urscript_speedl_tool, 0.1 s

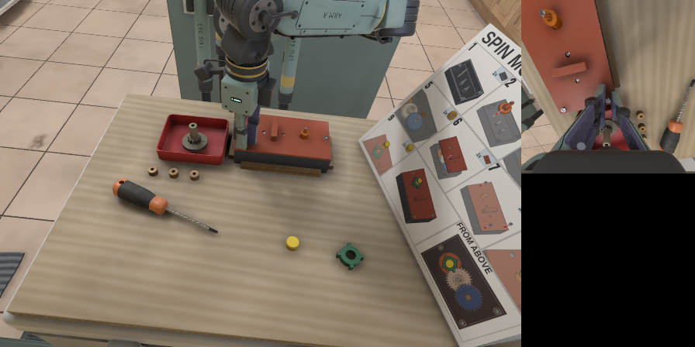R -2 435 439, 0 100 0, -31 0 -95, 8. Base. Camera 516, 5 78 63, 100 -7 0

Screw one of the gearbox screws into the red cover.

speedl(in_tool([0.000, 0.014, 0.000, 0.01, 0.00, 2.26]), a=5)
rq_move(255)
set_base([0.000, 0.000, 0.00])
